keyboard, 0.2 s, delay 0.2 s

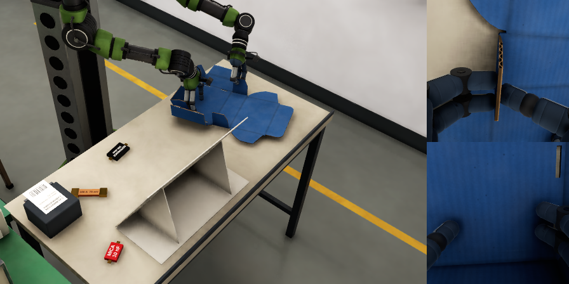R 0 1192 1448, 19 98 -9, -34 -2 -94, 75, tips 0 -47 145, 12 45 147, -12 44 145. L 160 1171 1554, 7 96 -28, -39 -23 -89, 0, tips 0 8 128, 12 -8 130, -12 -8 130. Base. Camera 2012, 4 69 72, 100 -5 0

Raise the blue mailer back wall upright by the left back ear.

R> x1 L> a4 r1 w1 k2 l6
